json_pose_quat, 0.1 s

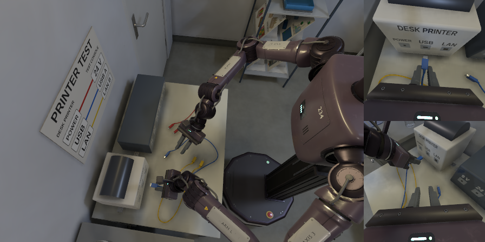R 550 71 124, 40 58 -71, 82 -57 0, 22. L 622 231 59, 62 0 -78, 1 -100 0, 16. Base. Camera 491 409 1027, 7 -47 -88, -99 -15 0
{"right": {"position": [0.550, 0.071, 0.124], "rotation": [0.179, -0.818, -0.429, -0.339], "gripper": 0.022}, "left": {"position": [0.622, 0.231, 0.059], "rotation": [0.001, 0.944, 0.003, 0.329], "gripper": 0.016}, "base": [0.000, 0.000, 0.000]}

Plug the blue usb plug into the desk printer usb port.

{"left": {"position": [0.624, 0.231, 0.059], "gripper": 0.000}}
